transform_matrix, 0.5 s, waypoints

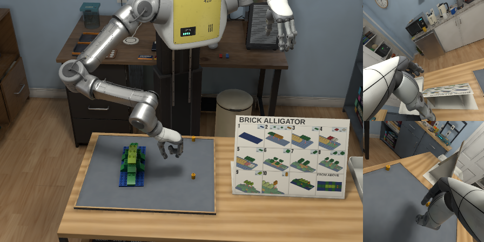R 517 -263 94, -1 0 -100, 22 98 0, 16, tips 15 28 134, 17 74 136, 7 47 80, -11 43 71. L 578 97 552, 0 0 -100, -100 0 0, 104, tips 9 10 133, 25 -112 135, 6 -113 135, -11 -113 131. Base. Camera 1781 -710 1222, -76 29 -58, 36 93 1
right matrix: -0.975 0.220 -0.009 0.517 0.220 0.975 -0.001 -0.263 0.008 -0.003 -1.000 0.094; gripper: 0.016; thumb: 0.015 0.028 0.134; index: 0.017 0.074 0.136; middle: 0.007 0.047 0.080; ring: -0.011 0.043 0.071
left matrix: 0.001 -1.000 -0.002 0.578 -1.000 -0.001 0.002 0.097 -0.002 0.002 -1.000 0.552; gripper: 0.104; thumb: 0.009 0.010 0.133; index: 0.025 -0.112 0.135; middle: 0.006 -0.113 0.135; ring: -0.011 -0.113 0.131
base: 0.000 0.000 0.000

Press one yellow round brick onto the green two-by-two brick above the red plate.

right matrix: -0.987 0.161 0.003 0.584 0.161 0.987 -0.003 -0.197 -0.003 -0.002 -1.000 0.059; gripper: 0.015; thumb: 0.015 0.029 0.135; middle: 0.006 0.047 0.080
left matrix: 0.001 -1.000 -0.003 0.578 -1.000 -0.001 0.001 0.097 -0.001 0.003 -1.000 0.552
